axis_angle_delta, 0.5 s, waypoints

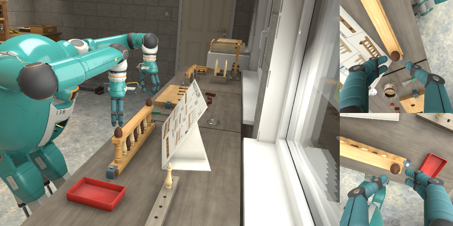R 433 -135 204, 0 1 -100, 36 -93 -1, 38, tips 0 -28 146, 12 26 147, -12 26 147. L 434 251 208, 0 0 -100, -88 47 0, 38, tips 0 28 146, 12 -27 147, -12 -27 147. Base. Camera 806 -1041 594, -19 92 -35, 97 22 6

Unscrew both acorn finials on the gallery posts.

right position: 0.0 0.6 -4.5; rotation: -0.07 0.00 -1.00 6.9; gripper: 3.8; thumb: 0.0 0.0 0.0; index: 0.0 0.0 0.0; middle: 0.0 0.0 0.0
left position: 0.3 -0.2 -4.3; rotation: 0.00 0.03 -1.00 5.2; gripper: 3.8; thumb: 0.0 0.0 0.0; index: 0.0 0.0 -0.1; middle: 0.0 0.0 -0.1
base: 0.0 0.0 0.0
